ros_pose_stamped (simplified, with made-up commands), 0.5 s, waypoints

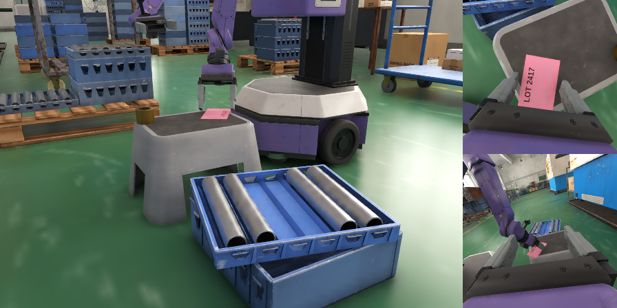R 518 -101 469, 0 100 -7, 100 -1 -8, 94. L 440 154 247, 26 38 -89, 82 -58 -1, 84. Camera 928 1144 496, -45 -83 -34, -88 48 -1
right_pose: {position: {x: 0.5179, y: -0.1008, z: 0.4690}, orientation: {x: -0.537, y: -0.496, z: -0.463, w: 0.500}}
right_gripper: {position: 0.0940}
left_pose: {position: {x: 0.4405, y: 0.1539, z: 0.2472}, orientation: {x: -0.862, y: -0.446, z: -0.211, w: 0.113}}
left_gripper: {position: 0.0840}

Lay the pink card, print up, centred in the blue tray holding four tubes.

right_pose: {position: {x: 0.5178, y: -0.1008, z: 0.4694}, orientation: {x: -0.537, y: -0.496, z: -0.463, w: 0.500}}
left_pose: {position: {x: 0.4430, y: 0.1566, z: 0.2361}, orientation: {x: -0.861, y: -0.449, z: -0.212, w: 0.112}}
